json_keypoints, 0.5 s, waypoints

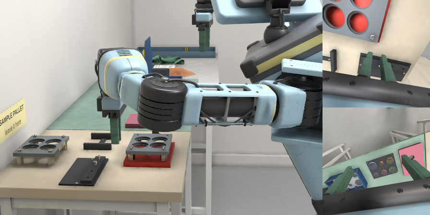R 374 -398 247, 0 0 -100, 0 100 0, 110. L 532 186 81, 0 0 -100, -13 99 0, 18. Base. Camera 127 1398 511, 22 -94 -26, -98 -22 -2
{"right": {"points": [374.3, -398.4, 367.0, 374.5, -463.4, 247.0, 374.5, -333.4, 247.0]}, "left": {"points": [531.4, 186.0, 201.5, 529.0, 205.1, 81.5, 534.1, 167.0, 81.5]}, "base": [0.0, 0.0, 0.000]}

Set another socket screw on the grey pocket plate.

{"right": {"points": [374.9, -398.2, 366.9, 374.9, -463.2, 246.9, 374.9, -333.2, 246.9]}, "left": {"points": [583.4, 219.1, 177.0, 580.7, 238.0, 57.0, 585.7, 199.9, 57.0]}}
